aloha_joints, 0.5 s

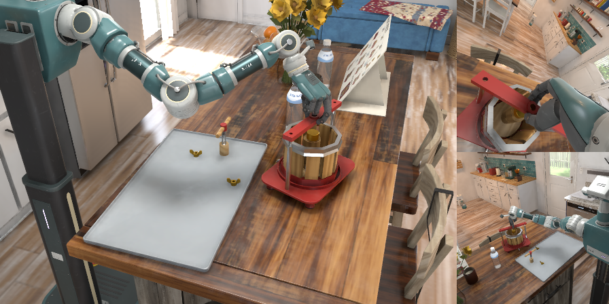R joints -31 60 68 75 22 -92 56, 163 -810 231, 0 0 -100, -33 -94 0, 24, tips 15 26 124, 23 65 125, 6 66 125, -10 43 56, -22 42 51. Torso joints 886. Base. Camera -1012 -1026 904, 77 32 -56, 37 -93 -2
[-0.547, 1.052, 1.195, 1.308, 0.382, -1.613, 0.971, 0.25, 0.015, 0.026, 0.124, 0.023, 0.065, 0.125, 0.006, 0.066, 0.125, -0.010, 0.043, 0.056, -0.022, 0.042, 0.051, 0.886, 0.000, 0.000, 0.000]

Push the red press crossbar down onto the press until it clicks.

[-0.542, 1.042, 1.181, 1.307, 0.379, -1.602, 0.978, 0.10, 0.017, 0.053, 0.114, 0.022, 0.052, 0.121, 0.005, 0.053, 0.120, -0.010, 0.042, 0.056, -0.021, 0.042, 0.051, 0.886, 0.000, 0.000, 0.000]
